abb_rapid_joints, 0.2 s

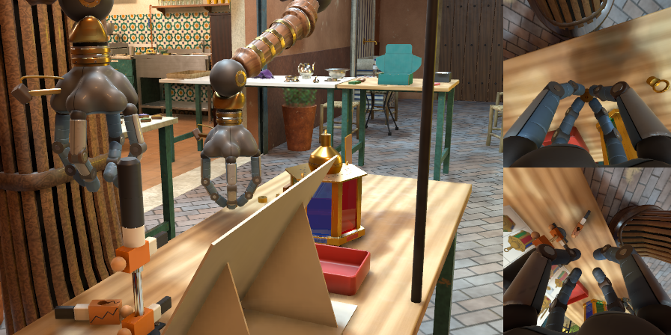R joints 89 89 -118 133 69 -71 -56, 416 -427 238, 0 0 -100, -25 97 0, 40, tips 0 -30 179, 29 0 179, 0 29 179, -30 0 179. L joints 20 74 -126 113 58 -65 45, 432 -10 79, 0 0 -100, -49 87 0, 19, tips 0 18 178, 20 1 179, 1 -20 178, -18 -1 178. Torso joints 521. Base. Camera 1033 -1124 474, -43 87 -24, 90 44 -2
T_ROB_R: MoveAbsJ [88.8,89.0,-117.8,133.4,69.1,-70.8,-56.1], vmax, fine, tool0;
T_ROB_R: g_MoveTo 39.8;
T_ROB_R: Set_thumb [0.0,-30.1,178.8];
T_ROB_R: Set_index [29.3,0.0,178.6];
T_ROB_R: Set_middle [0.2,29.3,178.8];
T_ROB_R: Set_ring [-29.5,0.0,178.7];
T_ROB_L: MoveAbsJ [20.0,74.4,-126.2,113.3,58.2,-65.3,45.0], vmax, fine, tool0;
T_ROB_L: g_MoveTo 18.6;
T_ROB_L: Set_thumb [0.0,18.4,178.2];
T_ROB_L: Set_index [19.9,1.0,178.5];
T_ROB_L: Set_middle [1.1,-19.8,178.3];
T_ROB_L: Set_ring [-18.5,-0.8,177.9];
Set_torso [520.6];
Set_base [0.0,0.0,0.0];

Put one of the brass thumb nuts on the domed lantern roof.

T_ROB_R: MoveAbsJ [88.8,89.0,-117.8,133.4,69.0,-70.8,-56.1], vmax, fine, tool0;
T_ROB_R: Set_thumb [0.0,-30.1,178.7];
T_ROB_R: Set_index [29.7,0.0,178.8];
T_ROB_R: Set_middle [0.2,29.7,179.0];
T_ROB_R: Set_ring [-29.9,0.0,178.9];
T_ROB_L: MoveAbsJ [21.0,79.3,-121.9,116.3,64.2,-67.4,42.8], vmax, fine, tool0;
T_ROB_L: g_MoveTo 3.7;
T_ROB_L: Set_thumb [0.0,8.1,172.4];
T_ROB_L: Set_index [4.0,-0.7,169.7];
T_ROB_L: Set_middle [0.0,-4.1,169.5];
T_ROB_L: Set_ring [-4.5,1.2,170.0];
